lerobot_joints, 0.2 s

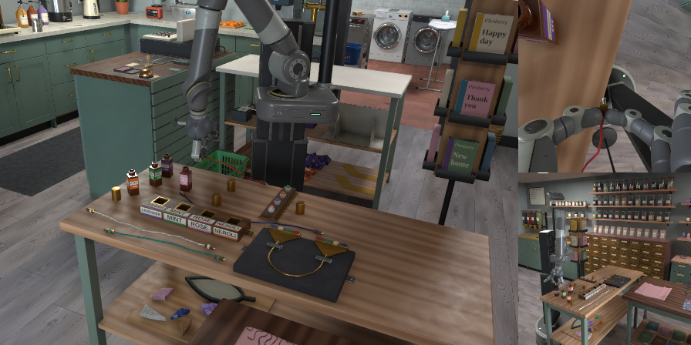R joints 67 31 -6 140 -33 20 143, 100 -308 61, -21 4 -98, -95 22 22, 3, tips 0 -16 158, 30 111 168, 0 11 161, -30 107 170. Torso joints 858. Base. Camera 1697 -200 746, -90 6 -42, 5 100 5
{"j1.pos": 67.1, "j2.pos": 31.4, "j3.pos": -5.9, "j4.pos": 139.8, "j5.pos": -32.6, "j6.pos": 19.5, "j7.pos": 142.8, "grip.pos": 2, "thumb_x.pos": 0.0, "thumb_y.pos": -15.5, "thumb_z.pos": 158.5, "index_x.pos": 30.3, "index_y.pos": 111.1, "index_z.pos": 168.2, "middle_x.pos": 0.0, "middle_y.pos": 10.8, "middle_z.pos": 160.7, "ring_x.pos": -30.3, "ring_y.pos": 107.4, "ring_z.pos": 169.8, "t1.pos": 857.6, "forward.pos": 0.0, "left.pos": 0.0, "turn_left.pos": 0.0}

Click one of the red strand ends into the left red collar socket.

{"j1.pos": 61.0, "j2.pos": 29.5, "j3.pos": -6.0, "j4.pos": 138.9, "j5.pos": -35.0, "j6.pos": 28.4, "j7.pos": 145.9, "grip.pos": 0, "thumb_x.pos": 0.0, "thumb_y.pos": -3.7, "thumb_z.pos": 151.4, "index_x.pos": 30.3, "index_y.pos": 114.2, "index_z.pos": 165.7, "middle_x.pos": 0.0, "middle_y.pos": -8.3, "middle_z.pos": 148.7, "ring_x.pos": -30.3, "ring_y.pos": 105.1, "ring_z.pos": 171.3, "t1.pos": 858.5, "forward.pos": 0.2, "left.pos": 0.0, "turn_left.pos": 0.0}
